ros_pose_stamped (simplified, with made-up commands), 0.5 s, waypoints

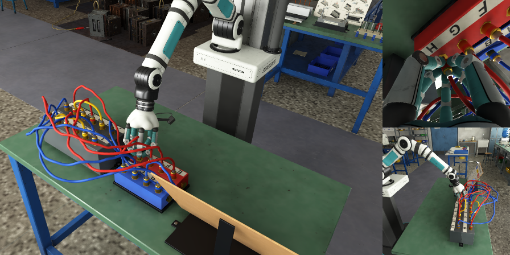R 759 83 91, 34 12 -93, 94 1 34, 14, tips 0 -16 144, 15 -5 147, 10 12 144, -9 11 144, -13 -3 146. Base. Camera 1390 678 798, -70 -44 -57, -57 82 6
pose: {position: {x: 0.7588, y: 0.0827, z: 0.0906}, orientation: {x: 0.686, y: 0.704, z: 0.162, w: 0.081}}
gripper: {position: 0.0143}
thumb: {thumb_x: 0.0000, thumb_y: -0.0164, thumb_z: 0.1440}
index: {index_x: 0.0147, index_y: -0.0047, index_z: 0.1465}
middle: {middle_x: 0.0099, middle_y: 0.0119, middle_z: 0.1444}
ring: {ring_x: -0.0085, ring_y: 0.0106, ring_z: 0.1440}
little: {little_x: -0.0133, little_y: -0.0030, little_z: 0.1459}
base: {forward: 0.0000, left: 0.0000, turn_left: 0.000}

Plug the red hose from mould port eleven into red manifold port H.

pose: {position: {x: 0.7592, y: 0.0829, z: 0.0843}, orientation: {x: 0.687, y: 0.703, z: 0.168, w: 0.078}}
gripper: {position: 0.0000}
thumb: {thumb_x: 0.0000, thumb_y: 0.0003, thumb_z: 0.1334}
index: {index_x: -0.0158, index_y: 0.0054, index_z: 0.1225}
middle: {middle_x: -0.0071, middle_y: -0.0096, middle_z: 0.1249}
ring: {ring_x: 0.0075, ring_y: -0.0098, ring_z: 0.1250}
little: {little_x: 0.0172, little_y: 0.0051, little_z: 0.1228}
base: {forward: -0.0001, left: -0.0001, turn_left: 0.000}
